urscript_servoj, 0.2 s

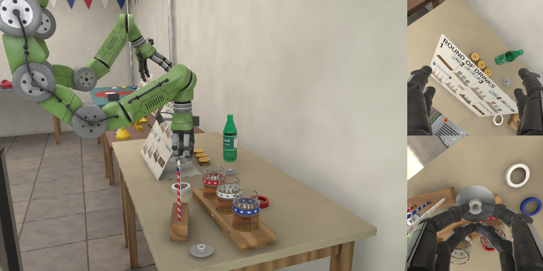R joints -7 6 29 80 114 155 61, 515 -147 185, 0 0 -100, 50 86 0, 15, tips 18 -15 146, 18 17 146, -18 5 146, -18 -7 146. L joints 24 -7 72 74 132 139 -120, 551 382 415, 51 13 -85, 63 -73 26, 126, tips 18 74 147, 18 -74 147, -18 -74 147, -18 74 147. Torso joints 834. Base. Camera 217 -1219 543, 31 92 -25, 94 -33 -1
servoj([-0.1154, 0.1069, 0.5085, 1.4043, 1.9901, 2.7022, 1.0607]) # right
rq_move(224) # right
set_thumb([0.018, -0.015, 0.146]) # right
set_index([0.018, 0.017, 0.146]) # right
set_middle([-0.018, 0.005, 0.146]) # right
set_ring([-0.018, -0.007, 0.146]) # right
servoj([0.4171, -0.1157, 1.2645, 1.2992, 2.3039, 2.4264, -2.0887]) # left
rq_move(0) # left
set_thumb([0.018, 0.074, 0.147]) # left
set_index([0.018, -0.074, 0.147]) # left
set_middle([-0.018, -0.074, 0.147]) # left
set_ring([-0.018, 0.074, 0.147]) # left
set_torso([0.834])
set_base([0.000, 0.000, 0.0000])

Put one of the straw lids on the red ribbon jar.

servoj([-0.0875, 0.3167, 0.3937, 1.2772, 2.0591, 2.6209, 1.1371]) # right
rq_move(253) # right
set_thumb([0.018, -0.006, 0.142]) # right
set_index([0.018, 0.004, 0.141]) # right
set_middle([-0.018, -0.009, 0.139]) # right
set_ring([-0.018, 0.006, 0.140]) # right
set_base([0.000, 0.000, 0.0001])
